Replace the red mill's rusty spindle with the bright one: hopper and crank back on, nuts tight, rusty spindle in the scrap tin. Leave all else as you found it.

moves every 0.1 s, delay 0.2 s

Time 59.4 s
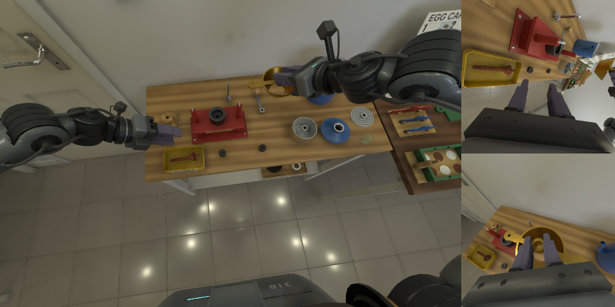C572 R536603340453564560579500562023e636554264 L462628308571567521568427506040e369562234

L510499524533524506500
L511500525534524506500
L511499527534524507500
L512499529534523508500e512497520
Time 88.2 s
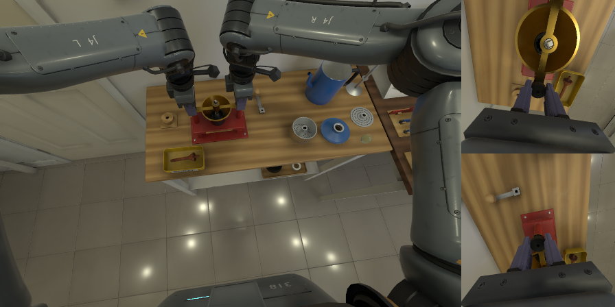C572 R510633337500600500493500400028e568542296 L470634332500600500493500400028e430533275

R500501500500552500500e499500500 L500501500500553500500
R500501500500549500500 L500501500500549500500
R500501500500531500500 L500501500500530500500
L500501500500510500500
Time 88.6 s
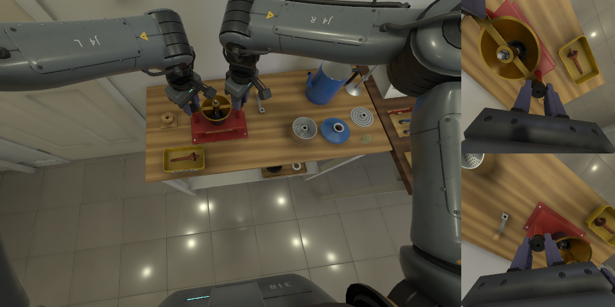C572 R510633337500600500421500439028e568543296 L470633332500600500421500439028e434528274

hold
R500501500500500500500 L500501500500500500500
hold
R500501500500500500510 L500501500500499500510
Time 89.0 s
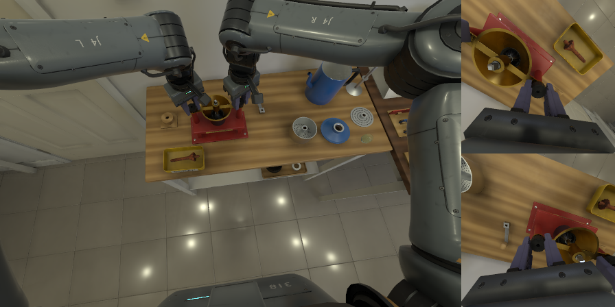C572 R510633337500600500418500442028e568544296 L470633332500600500418500442028e434528273

hold
hold
hold
hold
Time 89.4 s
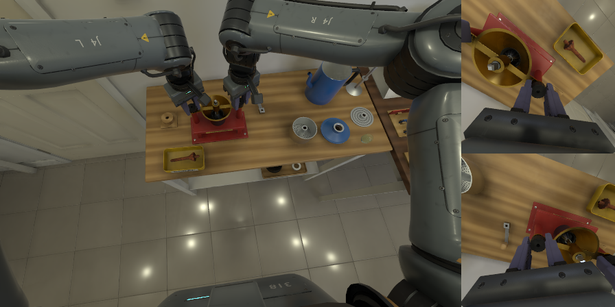C572 R510634337500600500418500443038e568544297 L470634332500600500418500442035e434528273

hold
R500499501500496500500e499496499 L500499500500496500500
R500500500500477500500e497492498 L500500500500477500500
R500500500500457500500 L500500500500457500500
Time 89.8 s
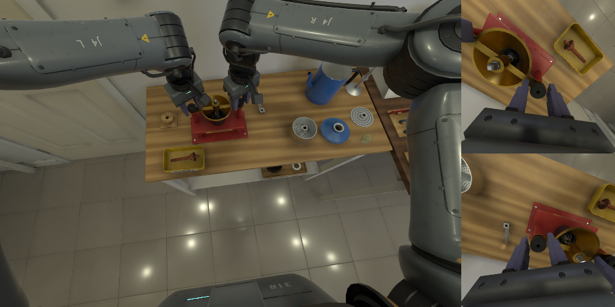C572 R510634337500600500420500440038e568543296 L470634332500600500420500440038e434528274

R500500500500449500500e496487496 L500500500500449500500
R500499500500447500500 L500500500500448500500
R500500500500447500500 L500500500500447500500
R499500500500447500500e492487495 L501500500500447500500
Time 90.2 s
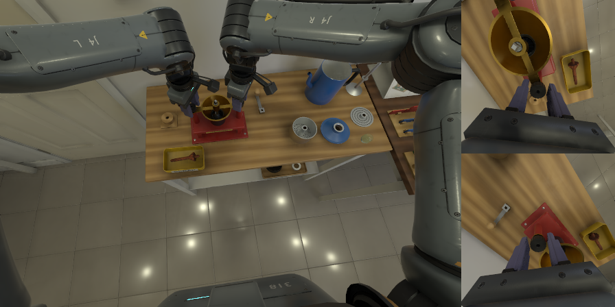C572 R510634337500600500480500402038e566538295 L470634332500600500480500402038e430533275

R500500500500447500500 L500500500500447500500
R501500500500447500500e499496498 L500500500500448500500
R500500500500447500500e501502501 L500500500500448500500
R500500500500448500500e500501501 L500500500500447500500
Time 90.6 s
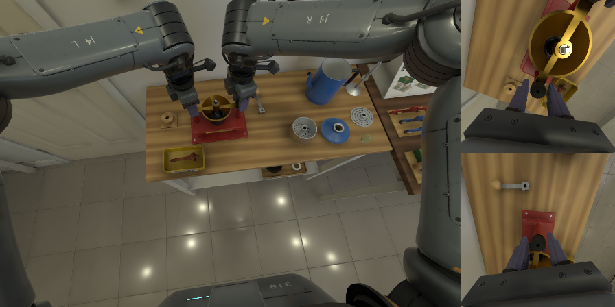C572 R510633337500600500558500418038e564534293 L471633332500600500558500418038e426539277

R500500500500448500500e500500500 L500500500500447500500e498505501
R500500500500447500500e500500500 L500500500500447500500e500501500
R500500500500447500500e500500500 L500500500500447500500e500500500
R500500500500447500500e500499500 L500500500500447500500e501499500
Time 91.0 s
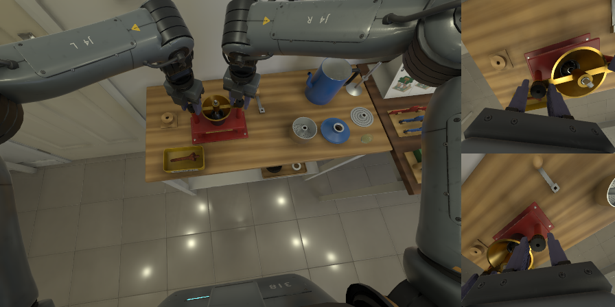C572 R510633337500600500599500486038e564534293 L471633332500600500599500486038e425542277

R500500500500447500500e500500500 L500500500500448500500e500500500
R500500500500447500500e500500500 L500500500500447500500e501499500
R500500500500447500500e500500500 L500500500500447500500
R500500500500447500500e500500500 L500500500500447500500e500500500
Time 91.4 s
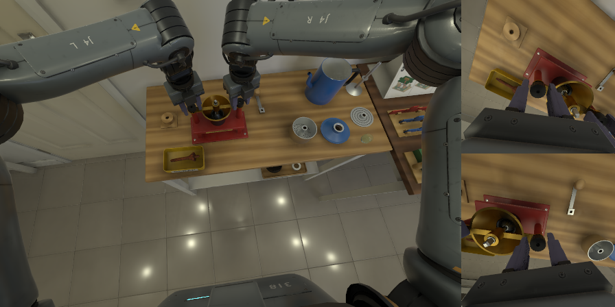C572 R510633337500600500578500562038e564534293 L470634332500600500578500563038e425542277

R500500500500447500500e500500500 L500501500500447500500e501499500
R500500500500447500500e500499500 L500499500500447500500e501499500
R500500500500447500500e500500500 L500500499500447500500e500499500
R500500500500447500500e500500500 L500500500500447500500e500500500
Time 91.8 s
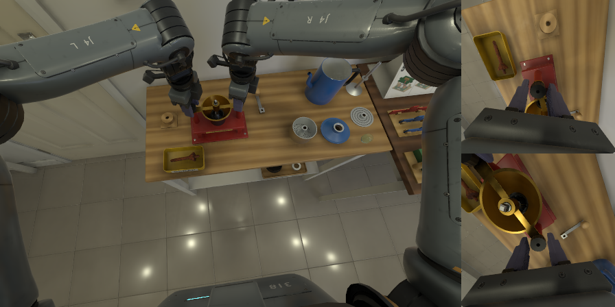C572 R510633337500600500508500600038e564534293 L470634332500600500508500600038e425543277

R500500500500447500500 L500500500500447499500e501499500
R500499500500447500500e495492496 L501500500500447499500
R500499500499447500500 L500500500500447500500e500500500
R500500500499451500500 L500500500500451500500
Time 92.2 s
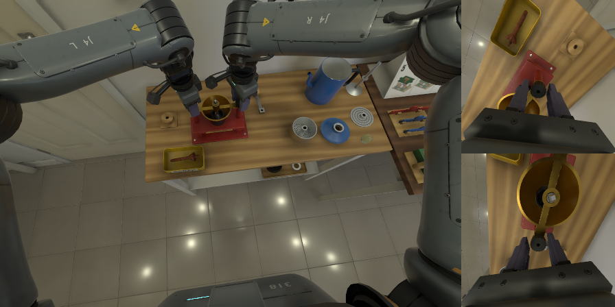C572 R510633337500600500433500574038e563532292 L471633332500600500433500574038e425543277

R500500500500470500500 L500499500500470500500
hold
R500500500500499500500
R500499500500500500462 L500500500500500500462
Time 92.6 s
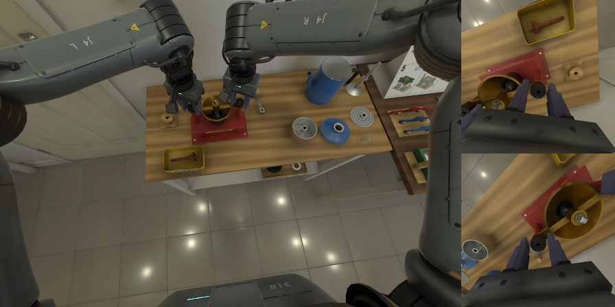C572 R510633337500600500406500535038e561529291 L470633332500600500406500535038e424544278

R500500500
hold
hold
hold
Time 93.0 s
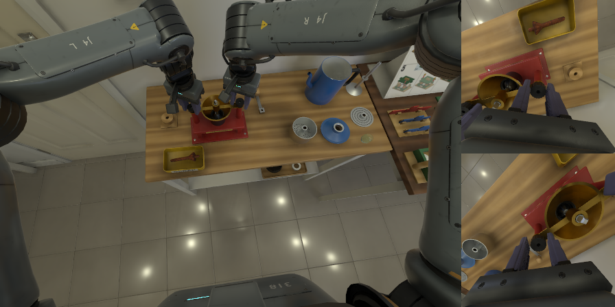C572 R510633337500600500406500535038e561529291 L470633332500600500406500535028e424544278

hold
R500500500500504500500 L500500500500504500500
R500500500500523500500 L500500500500523500500e504492499
R500500500500543500500 L500500500500543500500
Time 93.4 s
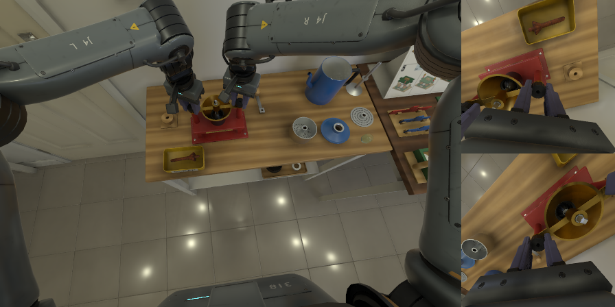C572 R510633337500600500407500537027e561529291 L470633332500600500407500537028e424544278

R500500500500551500500 L500500500500551500500
R500500500500553500500 L501500500500553500500e507486497
R500500500500553500500 L501500500500553500500
R500500500500553500500 L501500500500553500500
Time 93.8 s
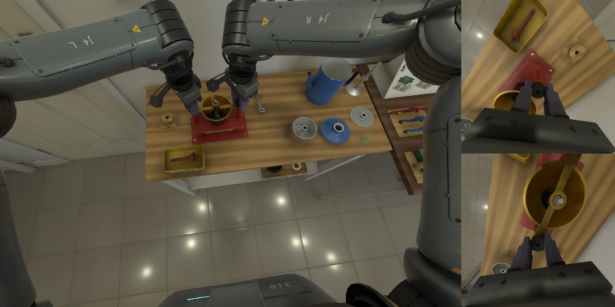C572 R510633337500600500456500590027e565534293 L470633332500600500455500589028e427538276

R500500500500553500500 L501500500500553500500
R500500500500553500500 L501500500500553500500e506492498
R500500500500553500500 L501500500500553501500e502499500
R500500500500553500500e503506502 L501500499500553501500e500503501
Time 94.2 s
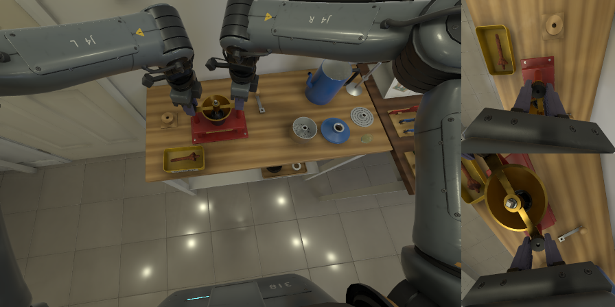C572 R510633337500600500535500594027e567540295 L470633332500600500534500594028e429534275

R500500500500553500500e502501500 L501500499500553500500
R500500500500553500500e500500500 L501500499499553500500e501499500
R500500500500553500500e501502500 L500500499499553500500e498503501
R500500500500552500500e500500500 L500500499500553500500
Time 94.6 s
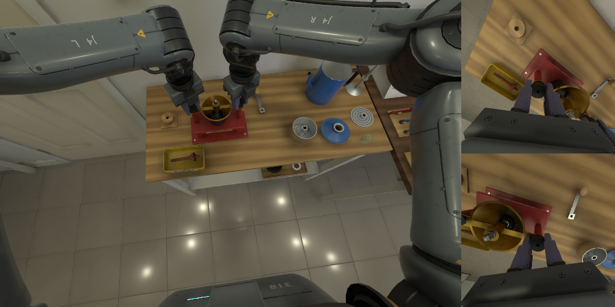C572 R510633337500600500592500539027e568542296 L470634332500600500592500539028e430534275

R500500500500553500500e500499500 L500500499500553500500e501500500
R500500500500553500500e499499500 L500501499500553500500e498504501
R500500500500553500500e500501500 L500501499500553500500e500500500
R500500500500553500500e500501500 L500501499500552500500e501500501
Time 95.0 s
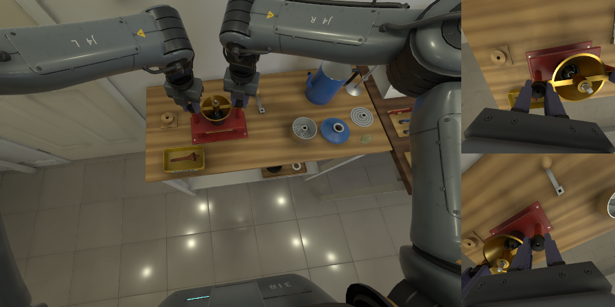C572 R510633337500600500592500460027e568542296 L470633332500600500591500459028e429534275

R500500500500553500500e499499500 L500501499500552500500e499502501
R500500500500553500500e499500500 L500501499500553500500e500501500
R500500500500553500500e499499500 L500501499500553500500e500501500
R500500500500553500500e499500500 L500501500500553500500e499501500
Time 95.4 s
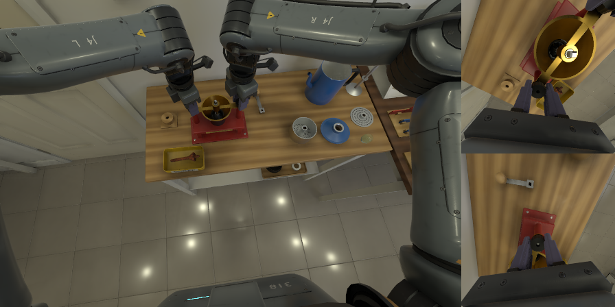C572 R510633337500600500534500406027e568542296 L471633332500600500534500406028e430534275

R500500500500553500500e499500500 L500501500501553500500e501498500
R500500500500553500500e500503501 L500501500501553500500
R500500500500553500500e500501500 L500501500500553500500
R500500500500549500500e499500500 L500501500500549500500
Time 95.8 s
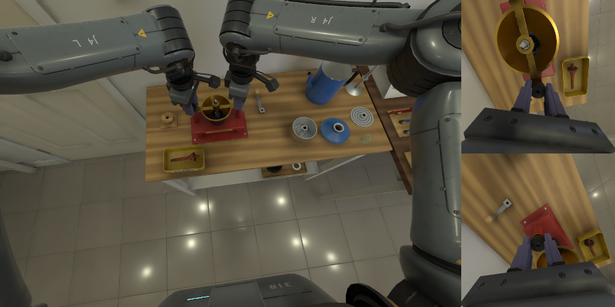C572 R510633337500600500454500411027e568543296 L471634332500600500454500411028e431532275

R500500500500530500500 L500501500501530500500
R500500500500511500500 L500501500501511500500
hold
hold
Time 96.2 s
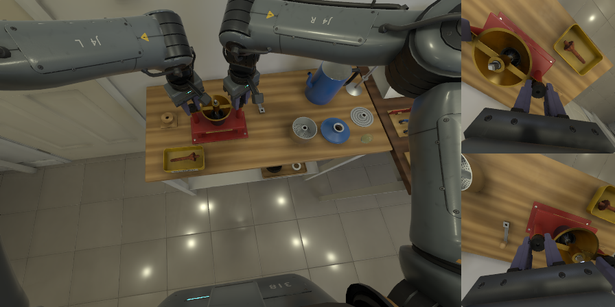C572 R510633337500600500418500442027e568543296 L471633332500600500418500442028e434529274

R500500500500500500510 L500501500500499500510
hold
hold
hold
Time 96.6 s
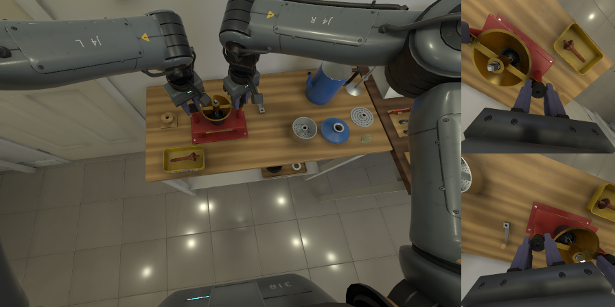C572 R510633337500600500418500442027e568543296 L471634332500600500418500443031e434529274

hold
hold
R500500500500496500500 L500499500500496500500
R500500500500477500500e497492498 L500499500500477500500
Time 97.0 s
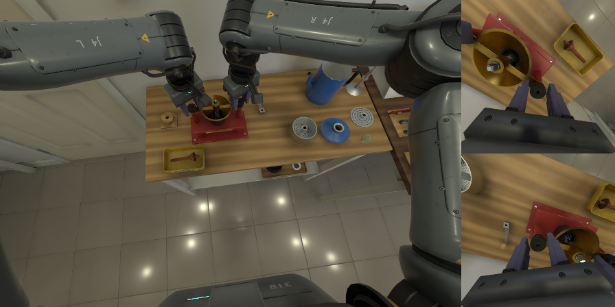C572 R510633337500600500418500442037e568543296 L470634332500600500418500442038e434529274

R500500500500457500500 L500500500500457500500
R500500500500449500500 L500501500500449500500
R501500499500447500500e494486495 L500500501500448500500
R500500500500447500500 L500499500500447500500
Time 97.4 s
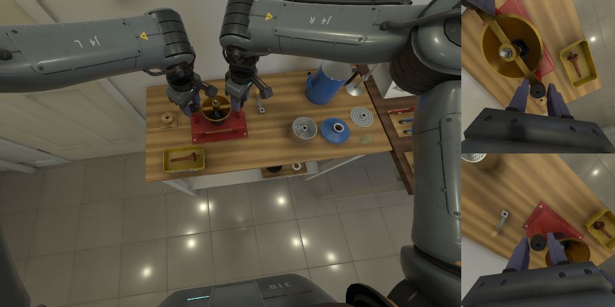C572 R510634337500600500460500408037e567540295 L471634332500600500461500408038e430533275

R500499500500447500500 L500500500500447500500
R500500500500447500500e497494498 L499500500500447500500
R500500500500447500500e499497499 L500500500500447500500
R500500500500447500500e499500500 L500500500500447500500
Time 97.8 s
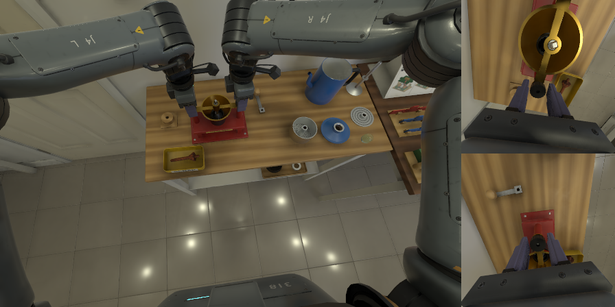C572 R510633337500600500540500408037e565534293 L470633332500600500540500408038e427539277

R500500500500447500500e500500500 L500500500500447500500
R500500500500447500500e500500500 L500500500500447500500e499503501
R500500500500448500500e500500500 L500500500500448500500e502497500
R500500500500448500500e500500500 L500500500500448500500e501499500
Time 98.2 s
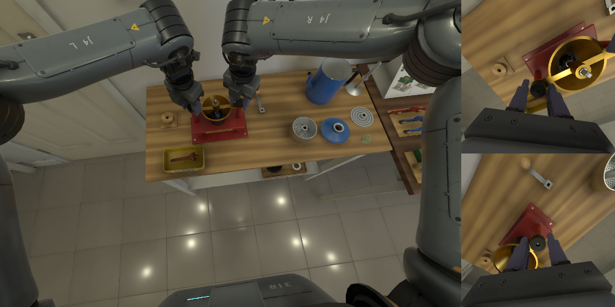C572 R510633337500600500597500476037e564534293 L470634332500600500597500476038e425543277

R500500500500447500500e500500500 L500500500500447500500e501499500
R500500500500447500500e500500500 L500500500500447500500e501500500
R500500500500447500500e501500500 L501500500500447500500e501500500
R500500500500447500500e501499500 L500500500500447500500e500502500
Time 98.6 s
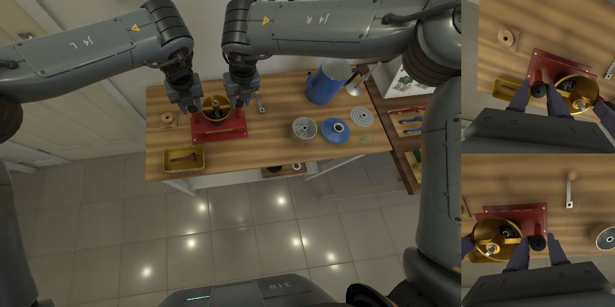C572 R510633337500600500589500545037e564534293 L470633332500600500589500545038e425542277

R500500500500447500500e500499500 L500500500500447500500e500501500
R500500500500447500500e501500500 L500500500500447500500e500499500
R500500500500447500500e501500500 L500500500500447500500e500500500
R500500500500447500500e500499499 L500500500500447500500e501499500
